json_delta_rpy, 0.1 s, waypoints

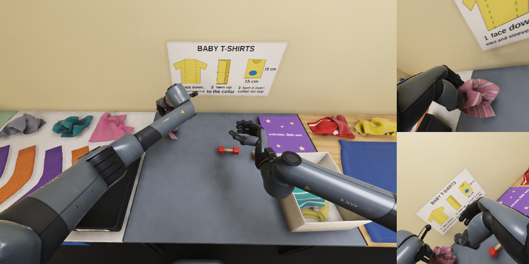R 535 -136 301, 63 75 -17, 77 -64 1, 30, tips 17 23 123, 26 70 125, 6 70 125, -15 70 121. L 741 142 182, 5 5 -100, -75 -66 -6, 0, tips 18 -45 120, 25 -62 125, 6 -62 125, -13 -55 121. Base. Head 0 49. Camera 128 0 748, 66 0 -75, 0 -100 0

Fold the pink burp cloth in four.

{"right": {"position": {"x": -0.1, "y": 0.1, "z": -1.1}, "grip": 0.31, "thumb": {"thumb_x": -0.1, "thumb_y": 0.1, "thumb_z": 0.0}, "index": {"index_x": 0.1, "index_y": -0.2, "index_z": 0.0}, "middle": {"middle_x": 0.0, "middle_y": 1.6, "middle_z": 0.2}}, "left": {"position": {"x": -0.4, "y": -0.2, "z": 0.2}, "rotation": {"roll": -0.3, "pitch": 0.4, "yaw": 0.0}, "thumb": {"thumb_x": 2.9, "thumb_y": -20.8, "thumb_z": -10.3}, "index": {"index_x": -1.0, "index_y": 18.5, "index_z": -7.3}, "middle": {"middle_x": 0.0, "middle_y": 10.3, "middle_z": -4.4}, "ring": {"ring_x": -0.1, "ring_y": -0.5, "ring_z": -0.1}}, "base": {"forward": -0.1, "left": 0.0, "turn_left": 0.0}, "head": {"pan": -0.8, "tilt": 0.3}}
